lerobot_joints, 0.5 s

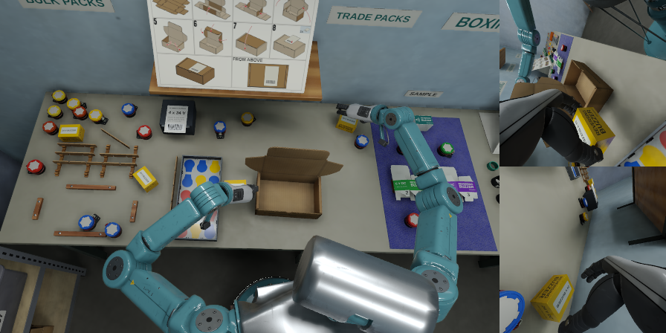R joints 71 42 -51 60 79 -49 -65, 708 -353 82, 44 -23 -86, 51 86 3, 86, tips 16 -4 124, 21 97 126, 5 98 125. L joints 58 46 -48 127 66 -73 -41, 467 129 123, 51 7 -86, 10 99 14, 66, tips 15 -6 125, 21 -88 125, 4 -88 125. Torso joints 250. Base. Camera 132 192 1095, 39 -11 -92, -17 -98 5
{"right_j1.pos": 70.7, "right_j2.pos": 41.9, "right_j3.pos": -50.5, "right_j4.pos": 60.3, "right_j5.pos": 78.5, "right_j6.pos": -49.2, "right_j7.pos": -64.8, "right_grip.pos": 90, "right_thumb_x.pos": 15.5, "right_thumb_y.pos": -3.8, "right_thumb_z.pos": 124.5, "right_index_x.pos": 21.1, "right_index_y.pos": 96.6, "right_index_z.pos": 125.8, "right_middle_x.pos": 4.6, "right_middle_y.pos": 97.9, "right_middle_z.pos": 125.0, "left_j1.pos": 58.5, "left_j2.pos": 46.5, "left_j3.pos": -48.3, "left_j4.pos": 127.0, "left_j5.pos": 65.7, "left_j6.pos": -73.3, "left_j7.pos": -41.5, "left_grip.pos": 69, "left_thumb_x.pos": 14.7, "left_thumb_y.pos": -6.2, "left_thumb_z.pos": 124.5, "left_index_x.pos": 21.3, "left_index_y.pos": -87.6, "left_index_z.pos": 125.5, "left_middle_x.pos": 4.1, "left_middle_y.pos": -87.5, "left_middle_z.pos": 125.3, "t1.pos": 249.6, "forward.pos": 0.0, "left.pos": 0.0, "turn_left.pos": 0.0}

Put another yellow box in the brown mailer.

{"right_j1.pos": 70.6, "right_j2.pos": 42.0, "right_j3.pos": -50.5, "right_j4.pos": 60.3, "right_j5.pos": 78.6, "right_j6.pos": -49.1, "right_j7.pos": -64.9, "right_grip.pos": 90, "right_thumb_x.pos": 15.6, "right_thumb_y.pos": -3.7, "right_thumb_z.pos": 124.5, "right_index_x.pos": 21.0, "right_index_y.pos": 96.7, "right_index_z.pos": 125.7, "right_middle_x.pos": 4.6, "right_middle_y.pos": 97.9, "right_middle_z.pos": 125.1, "left_j1.pos": 64.3, "left_j2.pos": 28.7, "left_j3.pos": -56.3, "left_j4.pos": 119.6, "left_j5.pos": 59.2, "left_j6.pos": -77.6, "left_j7.pos": -38.3, "left_grip.pos": 54, "left_thumb_x.pos": 15.1, "left_thumb_y.pos": -18.5, "left_thumb_z.pos": 124.2, "left_index_x.pos": 20.7, "left_index_y.pos": -79.4, "left_index_z.pos": 125.4, "left_middle_x.pos": 4.1, "left_middle_y.pos": -84.3, "left_middle_z.pos": 125.0, "t1.pos": 249.6, "forward.pos": -0.1, "left.pos": 0.0, "turn_left.pos": 0.0}
